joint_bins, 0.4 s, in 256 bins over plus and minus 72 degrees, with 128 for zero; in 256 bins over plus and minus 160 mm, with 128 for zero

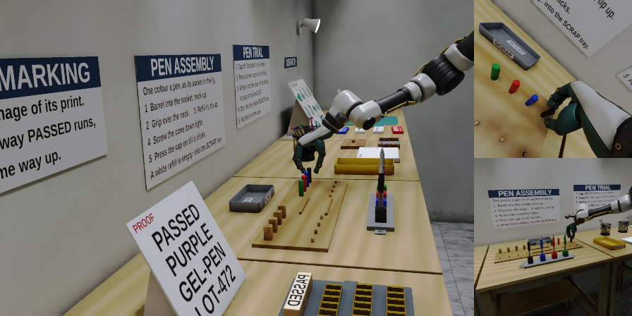R joints -1 45 69 15 -45 53, 383 -649 52, 3 -4 -100, 63 -77 5, 23, tips 15 28 125, 24 65 125, 6 66 126, -10 40 66, -22 39 59. Torso joints 457. Base. Camera 1478 355 394, -62 -76 -20, -77 64 -5

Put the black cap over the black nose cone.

128 128 127 128 128 128 35 128 133 128 128 124 129 128 124 128 128 128 128 128 128 128 128 128 128 128
